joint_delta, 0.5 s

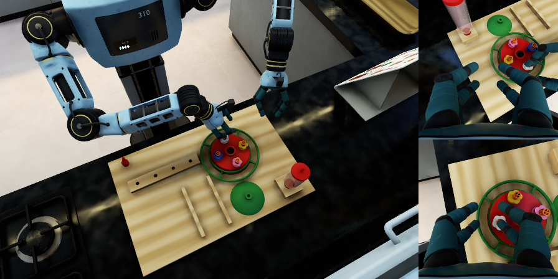R joints 57 4 -72 92 -125 71 -88, 420 179 93, 13 54 -83, 97 -23 0, 32, tips 19 -24 131, 19 24 131, -19 24 131, -19 -24 131. L joints 14 107 -27 129 -88 31 -86, 462 310 163, 55 -31 -77, -49 -87 0, 32, tips 19 24 131, 19 -24 131, -19 -24 131, -19 24 131. Torso joints 795. Base. Camera 805 -77 880, -41 20 -89, 42 91 1

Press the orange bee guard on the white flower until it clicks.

R483495498488487492490501t500500500i500500500m500500500r500499500 L498494504495502505496499i500500501m500501501r500500500 T499 B500500500
